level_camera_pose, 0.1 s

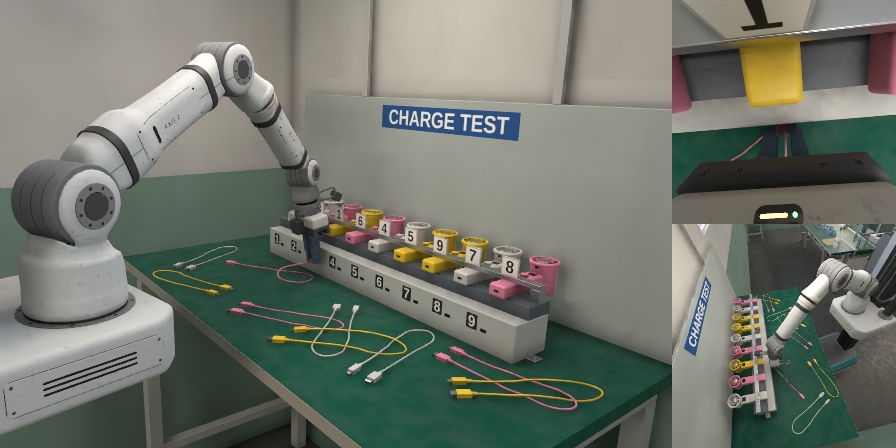R -48 422 1387, 13 99 10, 60 0 -80, 15. Base. Camera 472, 1 23 97, 100 -2 0
R488606597513599510560500420015 B500500500

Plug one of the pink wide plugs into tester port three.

R488605597513599510560500420030
